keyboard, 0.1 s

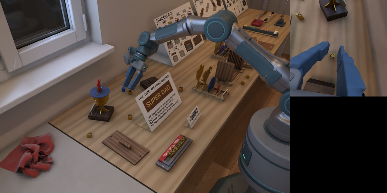R -103 728 1068, -46 80 -38, -62 2 78, 28. Base. Camera 785, -1 60 80, 100 1 0

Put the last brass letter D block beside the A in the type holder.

> d1 f5
